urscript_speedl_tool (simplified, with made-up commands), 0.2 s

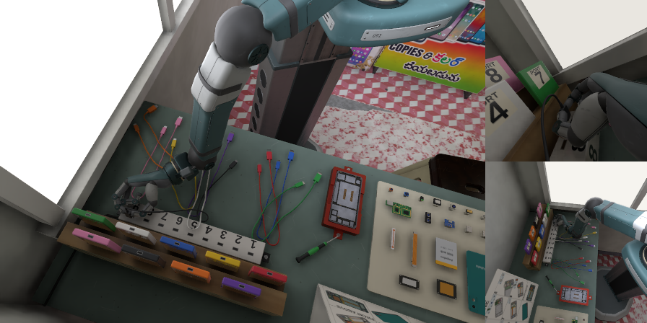R -226 745 214, -32 26 -91, -95 -8 31, 4, tips 21 33 106, 19 59 109, 6 45 63. Base. Camera 1599, 7 89 45, 100 -7 0

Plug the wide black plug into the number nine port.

speedl(in_tool([0.035, 0.004, -0.010, 0.00, 0.00, 0.00]), a=5)
rq_move(255)
set_thumb([0.000, 0.000, 0.000])
set_index([0.000, 0.000, 0.000])
set_middle([0.000, 0.000, 0.000])
set_base([0.000, 0.000, 0.00])
